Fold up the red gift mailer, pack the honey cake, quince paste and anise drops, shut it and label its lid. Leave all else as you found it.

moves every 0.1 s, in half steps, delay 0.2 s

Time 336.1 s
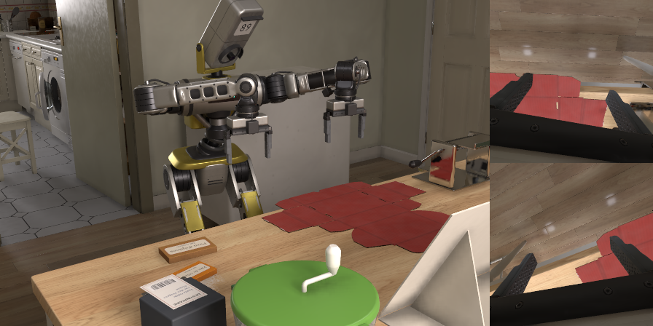C517 R498629667500600500593500537110e427583677 L575627712500600500593500538110e596584780

hold
R500494500 L500494500
R500482500e500482500 L500482500e500482500
R500464500e500464500 L500464500e500464500
R500452500e500454500 L500452500e500454500
R500448500e500452500 L500448500e500454498
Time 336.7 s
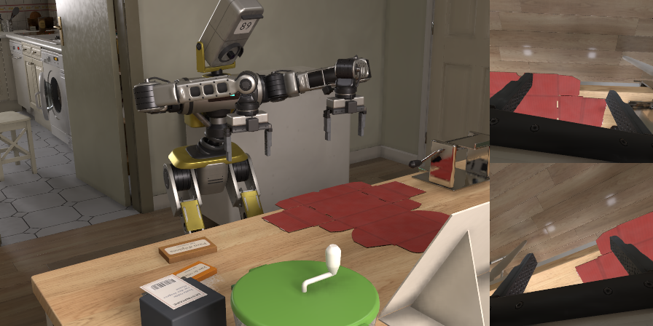C517 R498624667500600500593500537110e428579677 L575623712500600500593500538110e596580780

R500450500e500454500 L500450500e500454500
R500454500e500454500 L500456500e500454500
R500464500e500458500 L500464500e500458500
R500478500e500470500 L500476500e500468502
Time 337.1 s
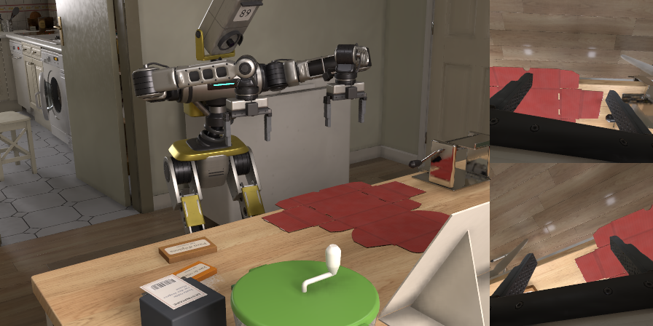C517 R498613667500600500593500537110e428569677 L575612712500600500593500538110e596570780

L500492500
R500500500
hold
hold
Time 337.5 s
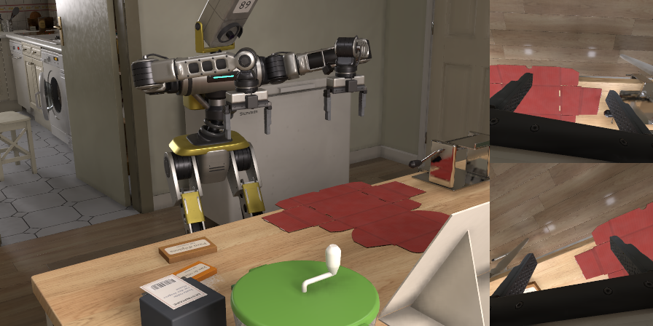C517 R498611667500600500593500537110e427566677 L575609712500600500593500538110e596566780

hold
B500500492
B500500476
B500500459
R496500498 L498500498 B500500446
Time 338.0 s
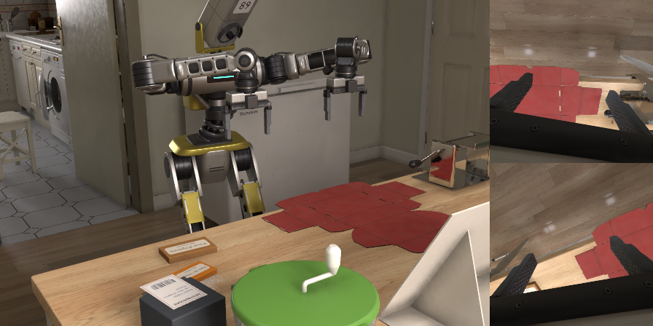C517 R496611666500600500593500536110e424565678 L574609710500600500593500536110e596566776

L498500498 B500500438
B500500436
B500500439
B500500448
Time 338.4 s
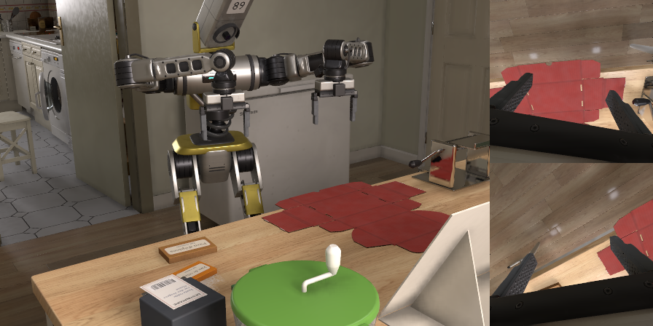C517 R476611663500600500598500520110e406565688 L560609693500600500598500520110e593566753

B500500462
B500500479
R502500500 B503500497
R504500500 L504500502 B511500511
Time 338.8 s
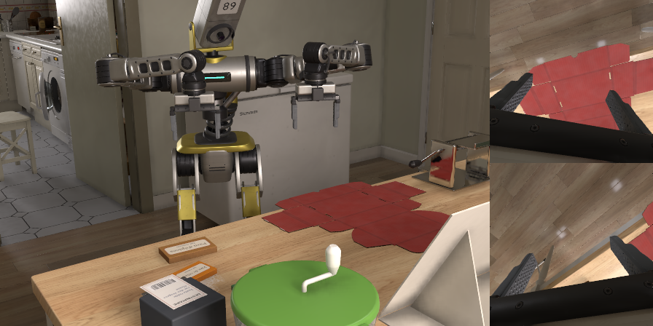C517 R459611663500600500600500506110e395566696 L546609681500600500600500506110e588566738

B522500523
B534501534
B545502544
R502500498 B553503551
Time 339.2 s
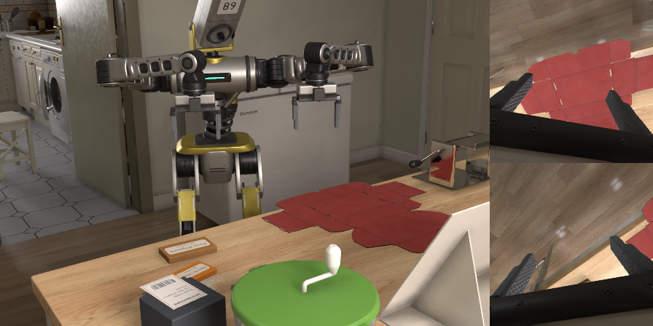C517 R465611656500600500599500510110e402566683 L552609679500600500599500510110e592566738

L502502500 B559503557
R502500500 B563503562
B565504564
B564504564
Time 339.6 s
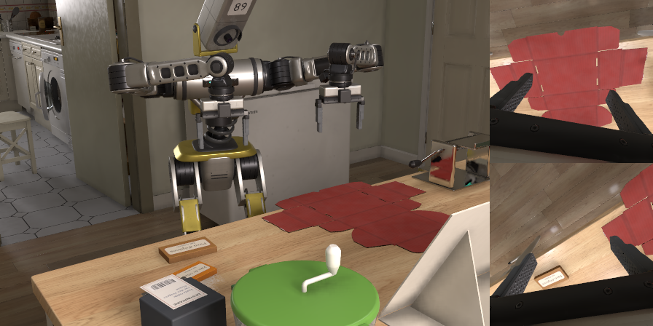C517 R489611634500600500597500526110e423565648 L570609670500600500597500526110e601566735

B562504561
B557503557
B550502550
B541502541
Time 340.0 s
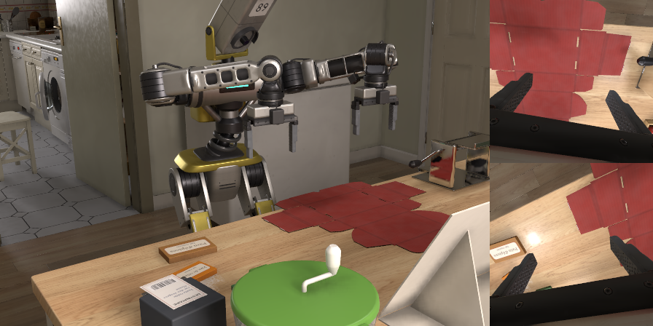C517 R521611613500600500590500544110e453565616 L594609664500600500590500544110e612566734

B531501531
L500498500 B520501520
L498498500 B509500509
R496498500 L496498500
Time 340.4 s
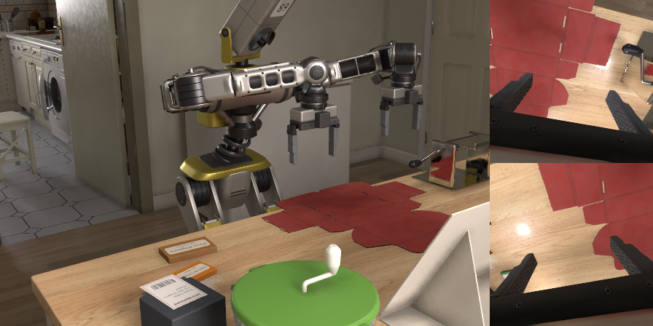C517 R542611604500600500584500554110e472565601 L609610663500600500584500554110e617566734

hold
hold
hold
hold
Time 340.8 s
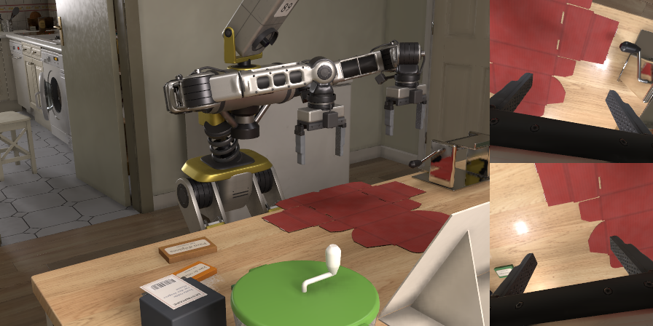C517 R543611603500600500584500554110e472565600 L609609663500600500584500555110e617566734

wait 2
R502502504502500498500
R508506510506502496500
R512510518510506494500
R518514524514508490500
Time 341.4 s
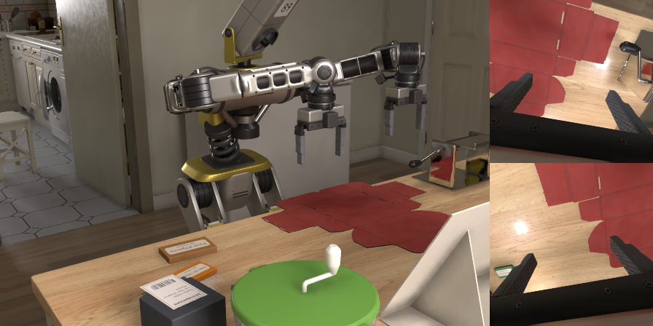C517 R543611604501600501584498554110e472566600 L609609663500600500584500555110e617566734

R524516532518508486500e496514496
R528518540522512484500e496514496
R532518548528516484500e496520496
R536516556534518482500e492530494
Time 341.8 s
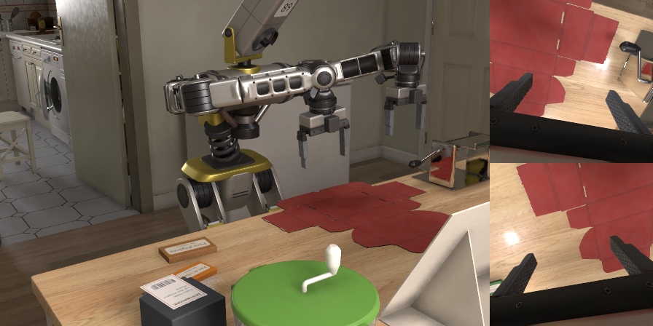C517 R548614610510599512586486548110e471569599 L609609663500600500584500555110e617566734

R541510560538522480500e492532494
R543504564542526480500e490534494
R545498566548530482500e492536496
R547488566556534484500e490540496
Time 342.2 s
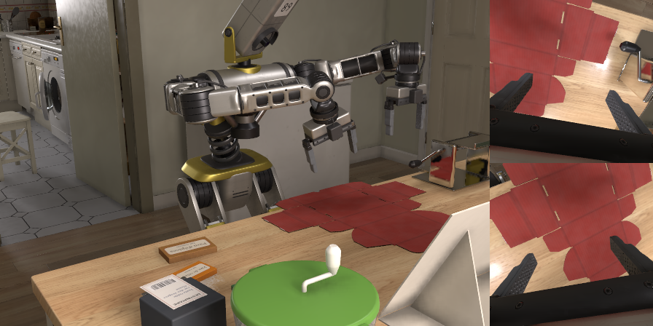C517 R556617622527590534589463528110e470576598 L609609663500600500584500555110e617565734

R547482562562538485500e486542496
R546470556566542485500e486546498
R546464544572544489500e486552500
R544456530578546493500e484550502
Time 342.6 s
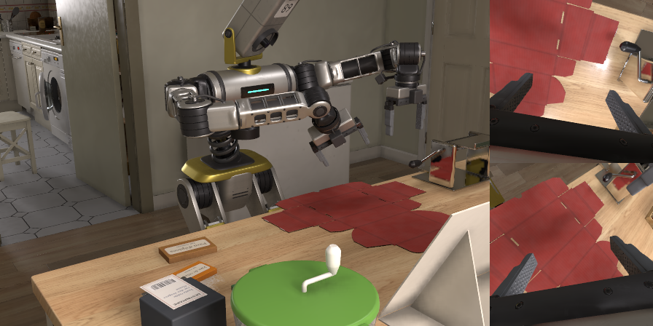C517 R566614636549566557585450485110e467585598 L609609663500600500584500555110e617566734

R542454514582548499500e480550502
R540448498586550503500e480546504
R536450482592550507500e482546506
R532452468596550509500e482540506
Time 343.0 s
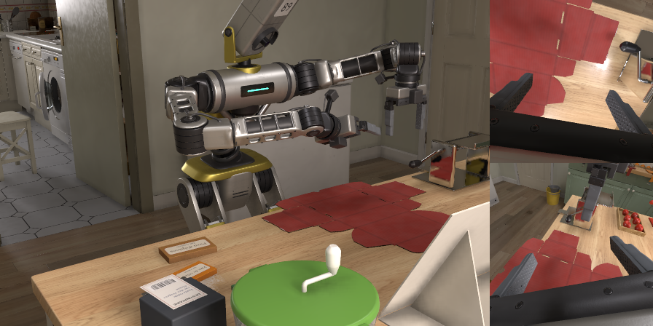C517 R576604641573527563568473432110e464595598 L610609663500600500584500555110e617566734

R528456460600546513500e488532506
R526456460606542517500
R524460466608536523500
R520466480606528527500
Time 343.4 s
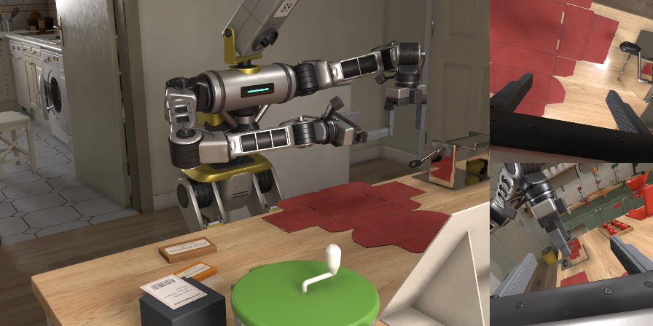C517 R583594634592495540539538416110e461601599 L609609663500600500584500555110e617566734

R518472500600522529500
R514484520592516533500
R508496534584512537500
R500508548576512541500
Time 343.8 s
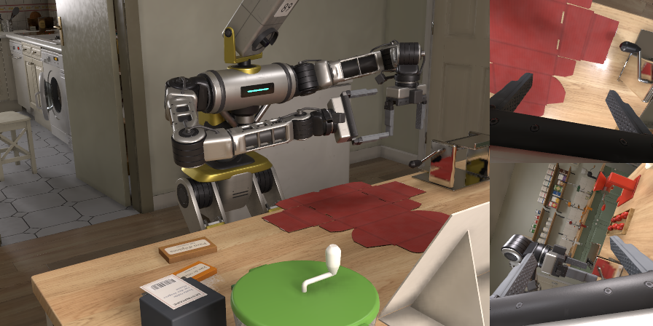C517 R587587632599494515511593465110e466596599 L609609663500600500584500555110e617566734

R490522556568512545500
R479534560560512549500e530452504
R469544560552514552500e530444506
R457554560544516554500e526442506 Le500502498
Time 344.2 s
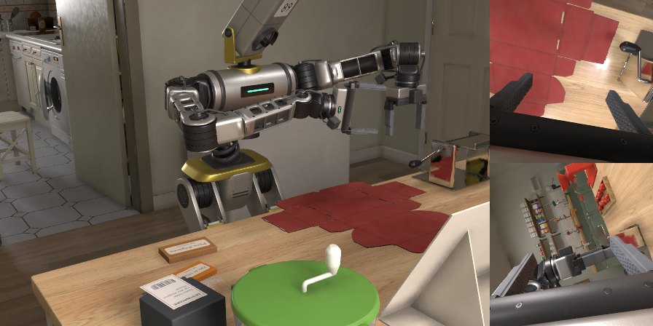C517 R586590642598520509479595521110e473587599 L610609663500600500584500555110e617566734

R444560556538518556500e522444508
R432560549530520556500e520450510
R424558541522522556500e520452512
R418556535514522554500e520454514
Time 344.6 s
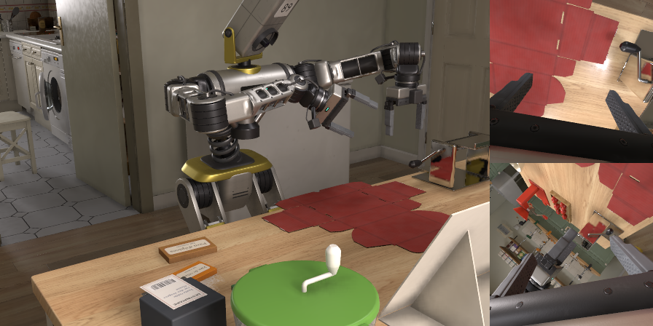C517 R575602655584554508451568554110e478575601 L610609663500600500584500555110e617566734

R412550527508522552500e516454514
R410544519504524548500e514460514
R412538511500524544500e512464514
R418530505496520542500e512464516
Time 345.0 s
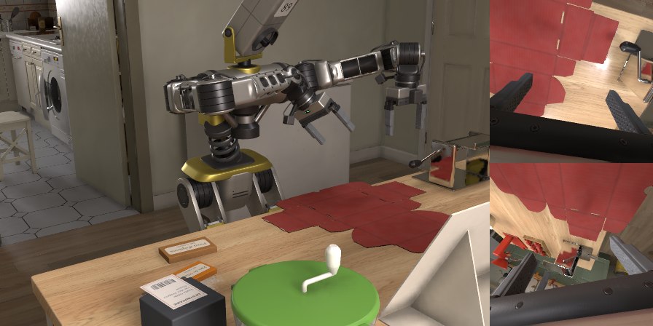C517 R557613662558582503440540569110e481566604 L610609663500600500584500555110e617566734

R422522501492518538500e512466516
R428516499492518532500e510472514
R438512495492516528500e508478512
R448508492492512522500
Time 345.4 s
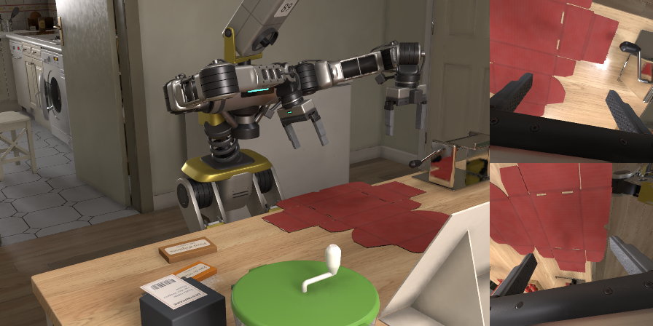C517 R539619662531595492442525578110e483559607 L610609663500600500584500555110e617566734

R456506494492510518500
R466502496492508514500
R478500498494506510500
R488500498
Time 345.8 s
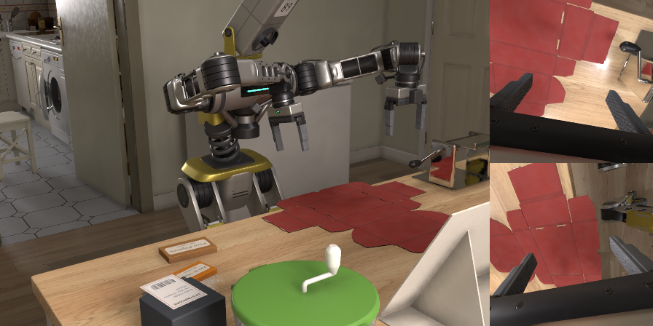C517 R528621661515598485446521582110e484556608 L609609663500600500584500555110e617566734

hold
hold
hold
L496504502498516500500
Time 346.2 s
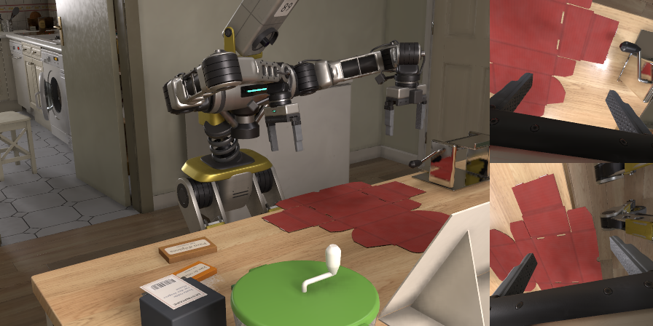C517 R526621661512598482447521582110e484555608 L609609663500600500584500555110e617566734

L494508506498532500497
L492510508498538500500
L492510508498538502497
L492510506498538502500
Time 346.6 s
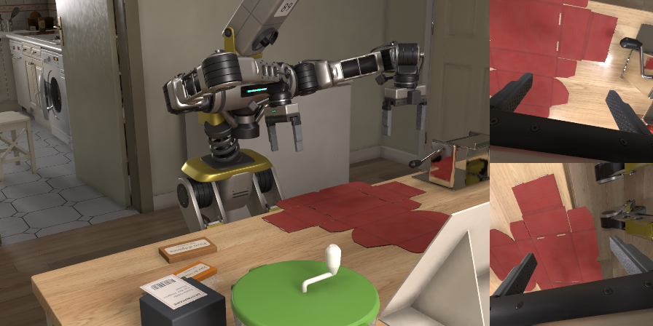C517 R526621661512598483447521582110e484555608 L609610664500600499591500541107e618567735

L492510506496538500500
L492510508496538500500
L494510508498536500495
L494510506498536500500
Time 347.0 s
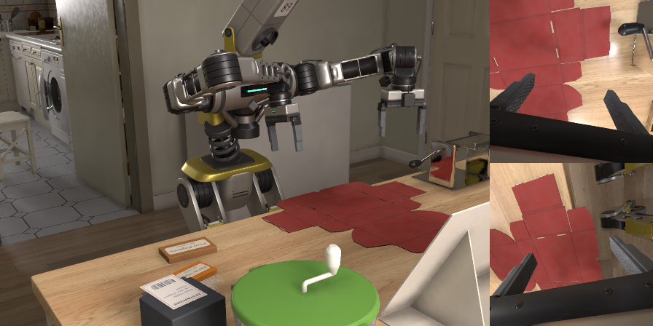C517 R526621661512598483447521582110e484555608 L607613665499600497599502513104e618569738

L492510506498538502497
L492510508498538502500
L492510508496538500500e498500514
L492508508496538500500
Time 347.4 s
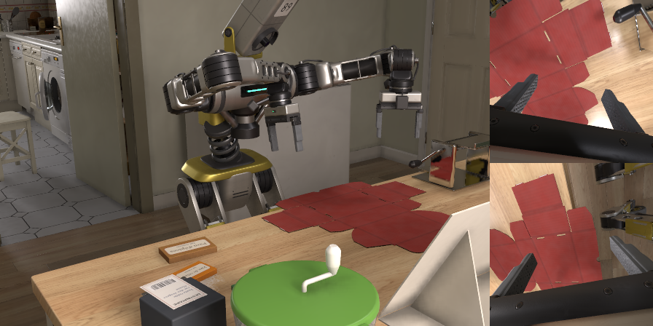C517 R526621661512598483447521582110e484555608 L605615667497600496599502485096e618571740

L492508508498536500495
R500500500500500502500 L492510508498536502500
L492510506498538502497
L494510508498538500500
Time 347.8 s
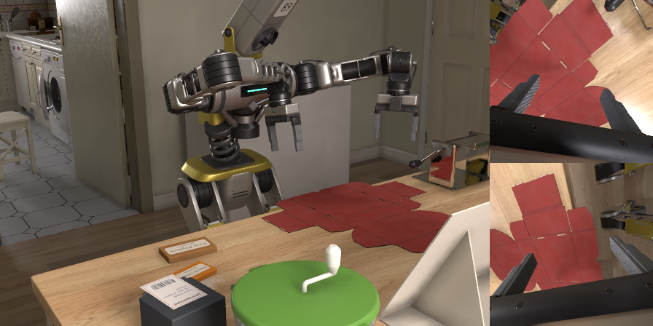C517 R526621661512598483447521582110e484555608 L604617668496600495591502458091e617571742

L492510508496536500497
L492510508496536500500
L492510508498538500500
L492508508498538500500
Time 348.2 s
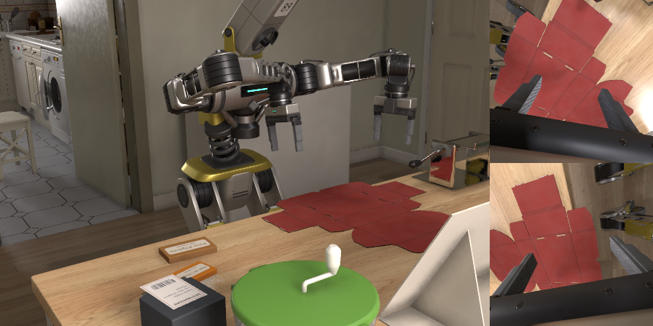C517 R526621661511598483447521582110e484555609 L602619670493600494575501434085e617573744

L492508506498534502500
L496506504498522502500
L500502502500508500497
hold
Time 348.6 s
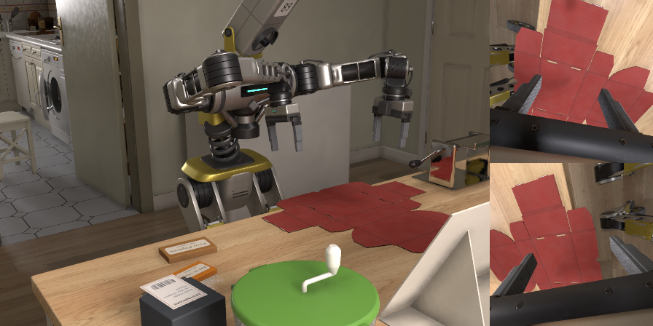C517 R526621661511598483447521582110e484555609 L600621672491599494555500417085e617574746

hold
hold
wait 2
R516522516496500498500 L490524492500500498497
R532544532494500496489 L482552486502500496500
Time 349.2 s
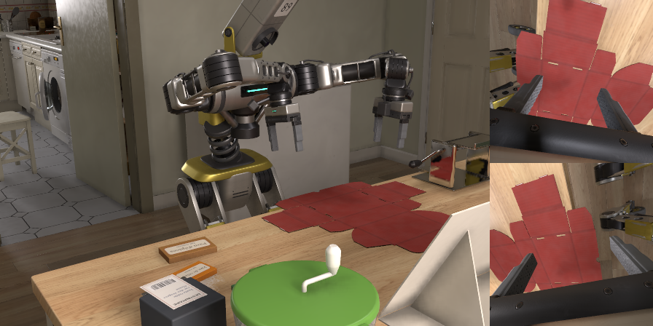C517 R526621661511598483447521582110e484555609 L600621672491599495554500416082e617574745

R546560544490500494500 L476574482504500496500e506506468
R552568550490500492477 L470582478504500494500e506506456
R554570554490500492500 L468586478504500492500
R554568552490500492484 L470586478504500492500
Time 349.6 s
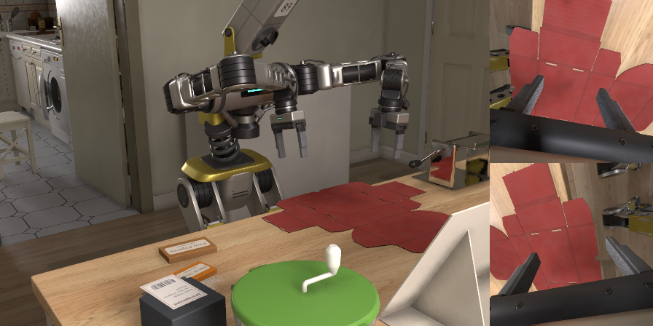C517 R533631668514596477448527581085e500559619 L596633669494600497554500416079e618576739

R548560546490500492500 L472580482504500494500
R538548536492500494490 L476574486502500496500
R522528520e524526530 L482562492
L488550498
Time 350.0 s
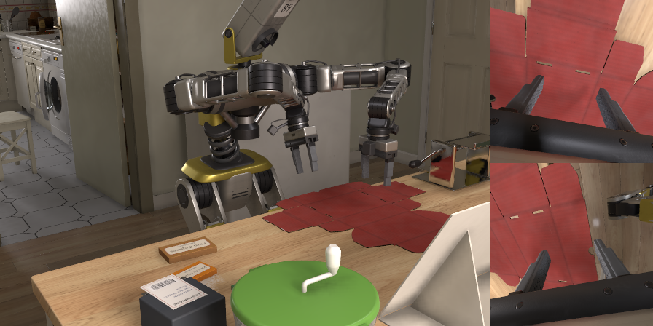C517 R544645678519593469450536579056e514566633 L590651664499600500554500416079e619581727

L494538502
L496528504
L498518504
R502500500
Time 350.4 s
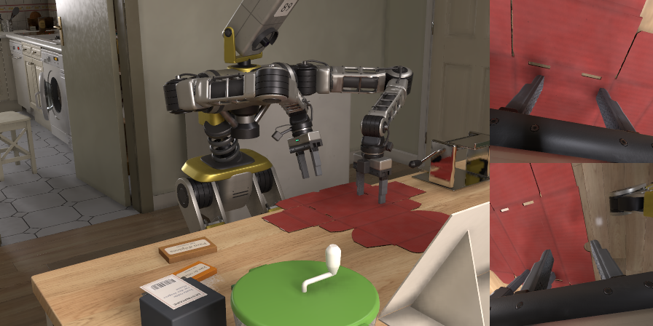C517 R546647680519593469450537578056e515568634 L588660664500600500554500416079e619584725

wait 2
R502528498e502536494
R504554494e502570488 L500516506
R506560492e500578488
R506552492e496564492
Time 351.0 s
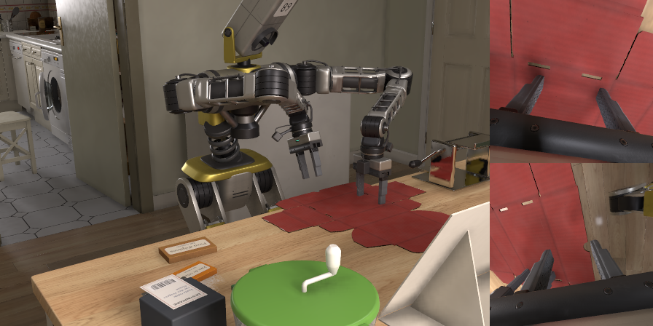C517 R546651680519593469450537578056e515576632 L588660664500600500554500416079e619584725

R510532486e490550486
R514508480e484536478
R514480482e484520478
R510460486e488500482
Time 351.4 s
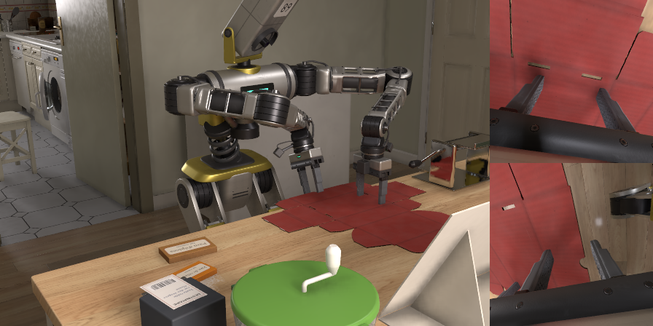C517 R548660677519593469450537578056e513587629 L588660664500600500554500416079e619584726

R512450484
R516448478498500498494
R520452472
R526460466498502498488
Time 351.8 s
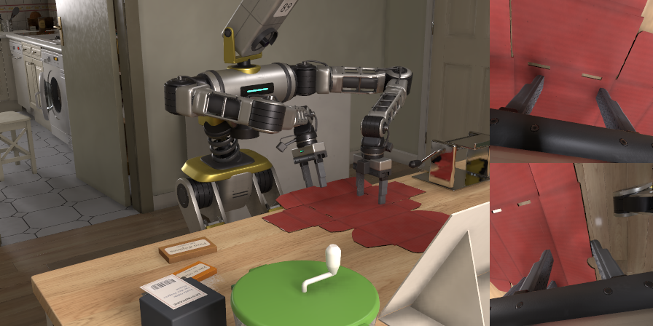C517 R549652675519593469449536578058e511585626 L588660664500600499554500416079e619584726

R530470458
R532480454500500500500
R524496466508500504500
R514508480516502510493
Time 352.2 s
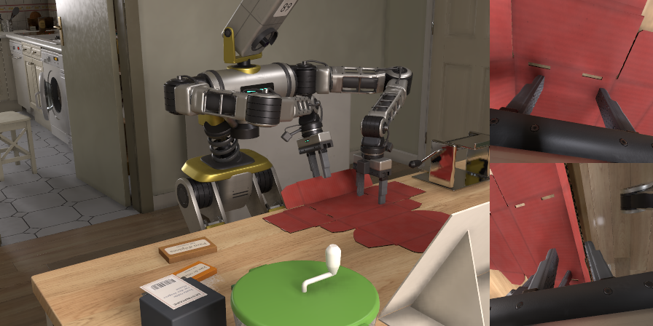C517 R554644668519593469449536578041e508581622 L588660664500600500554500416078e619584726

R506520492524502516500
R500526500528500520491
R494530508530500520500
R492534512528500518500
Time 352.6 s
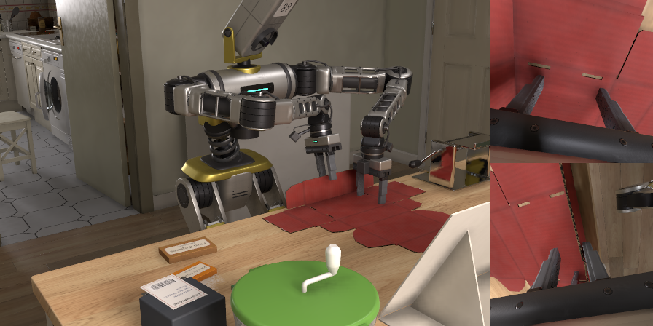C517 R556646665510598483447519582026e504586618 L588660664500600500554500416079e619584726

R496524510518500512500
hold
hold
R502500498500500500483
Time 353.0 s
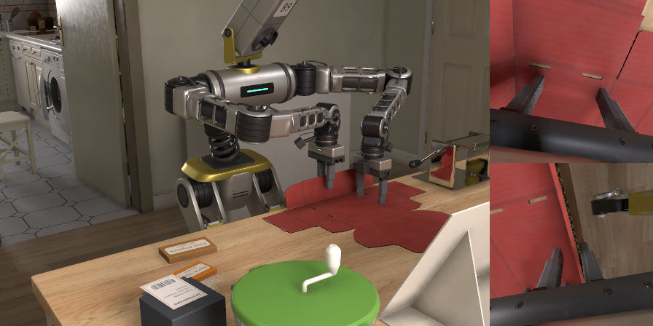C517 R554651667499600500446500584026e503592617 L588660664500600500554500416079e619584726

hold
hold
hold
R502500498500502500492
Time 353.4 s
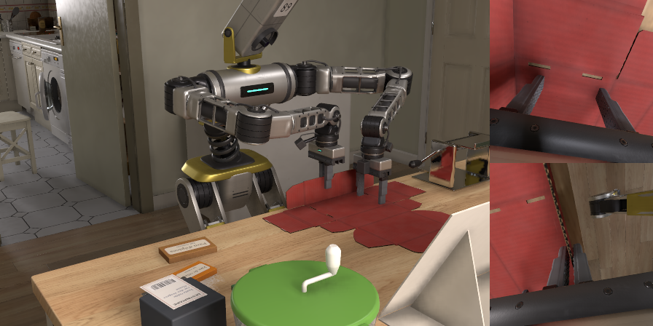C517 R554651667499600500445500584008e503592617 L588660664500600500554500416079e619584726

hold
hold
hold
L502490506
R496500498 L502462506500498500500
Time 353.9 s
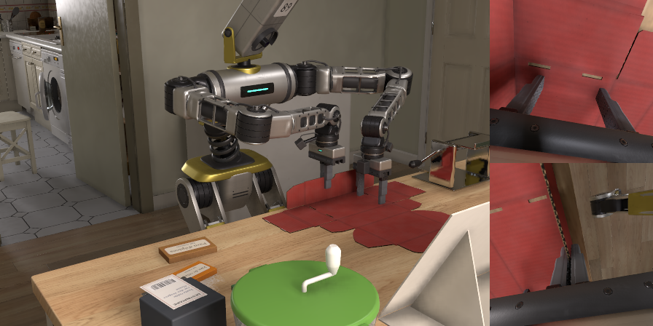C517 R555651667500600499445500584003e503591617 L588660664500600500554500416079e619584726

R480500478 L502432500
R462502454 L496422498
R449502438 L488432496496500508500e498472512
R443502434e432492451 L480448494490500516475
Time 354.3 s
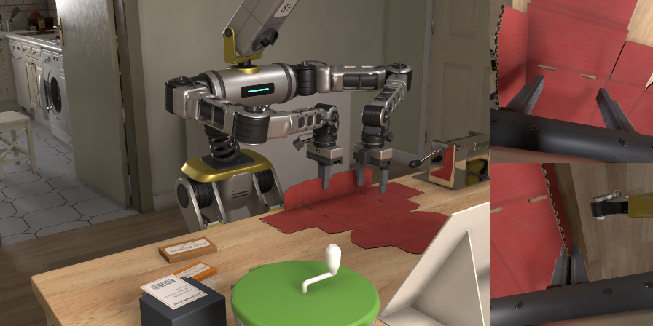C517 R551651662500600500446500584003e498591613 L587648664500600499555500416079e619580728

R441502433e426488453 L474454494488500520500
R441502433 L468456494488500520460
R445502436 L468458494488500520471
R456500448 L472462494488500518500
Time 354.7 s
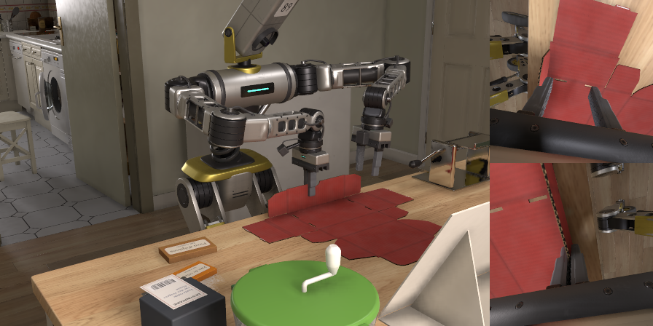C517 R538651647500600500446500584003e482589603 L582637663487599491555500416031e619577734

R474502470 L482476496
L494492500498500504500
hold
R500500500 L500502500500500500475
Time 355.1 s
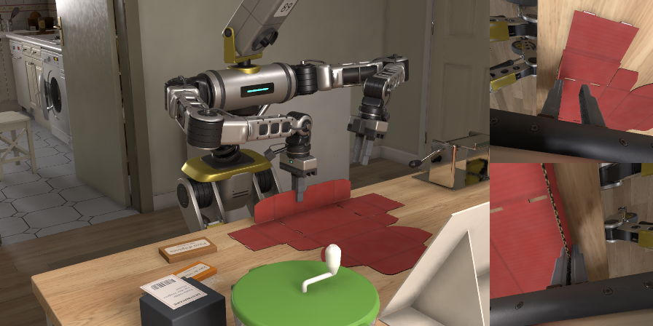C517 R532651640500600500446500584003e473589599 L578632663478597486555500416025e619576736

hold
hold
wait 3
R500506500 L488518518
R500508500 L474538538
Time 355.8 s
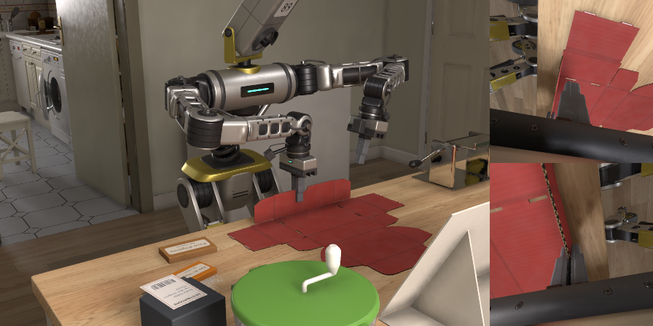C517 R532651640500600500446500584003e473589599 L578632663478597486555500416000e619576736

L464554550
L460562550
L460572528
L464578498
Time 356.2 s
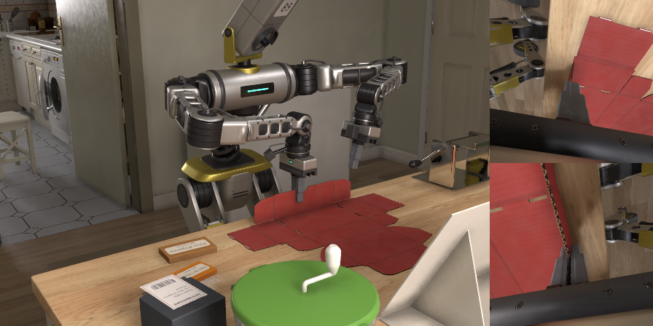C517 R532651640500600500446500584003e473589599 L572641671479597486555500416000e618580742

L480570472500502500500
L500554458
L520530450e502504456
L532510446
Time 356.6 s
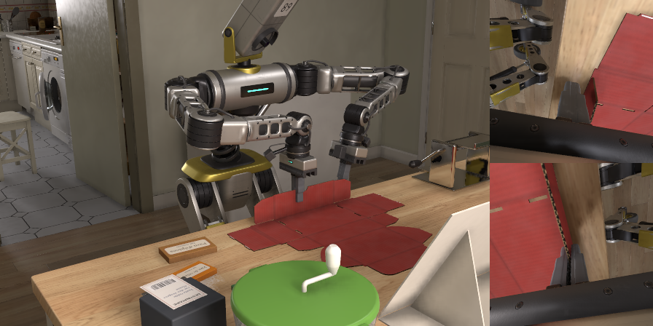C517 R532651640500600500446500584003e473589599 L566656669479597486554500416000e619586733

L525500440
R500508502 L509498434
L485498436
L467500442
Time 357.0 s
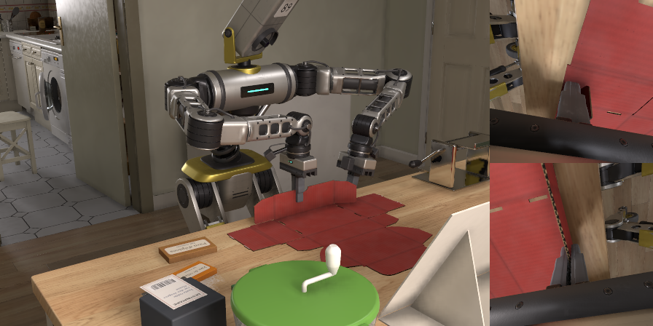C517 R532651640500600500446500584003e473589599 L571659657478597486554500416000e618586723

L450500456
L440500473e486502444
L440500491e488500458
L450500500e490502470
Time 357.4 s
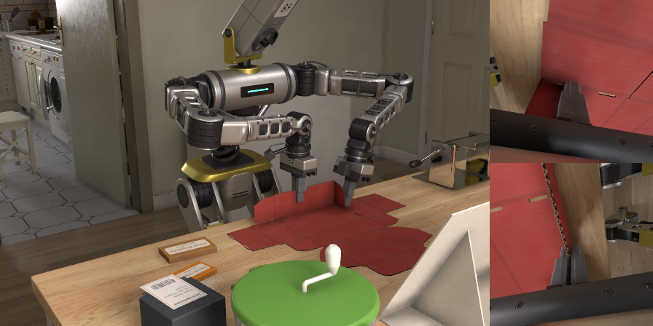C517 R532651640500600499446500584003e473589599 L563659646479597487554500416000e615587709

L494498494e498502494
L544496482e506492514
L580492481
L594484485500500502500
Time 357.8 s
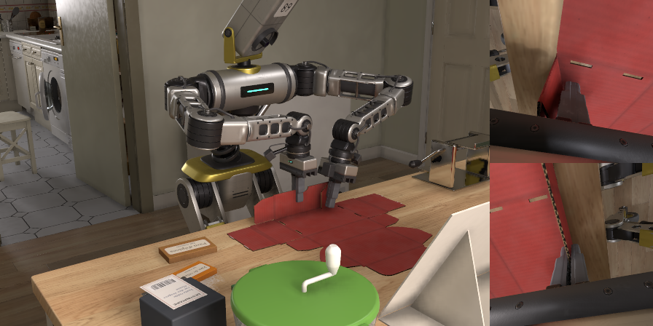C517 R532651640500600499446500584003e473589599 L557658645479597486554500416000e615587706

L596470487496500506500
R498506502502498500500 L592458485494500508500
R494492498508498490500 L590458481492500510500
R492480496514498480500 L588468477492500512500
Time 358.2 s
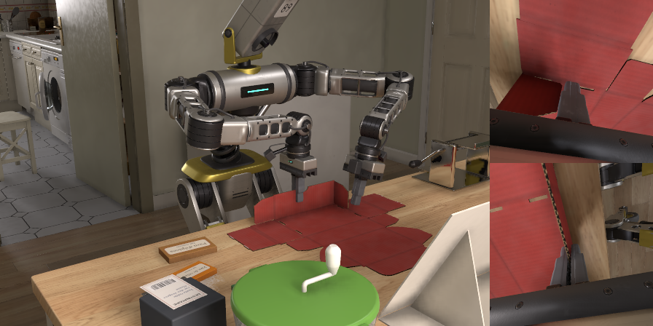C517 R532651640500600499446500584003e473589599 L577653641476596484554500416000e617585716

R494482496512500484500 L590494471492500512500
R498492500 L586520471492500512500
L556548476494500508500e494524482
L518560482e494522478
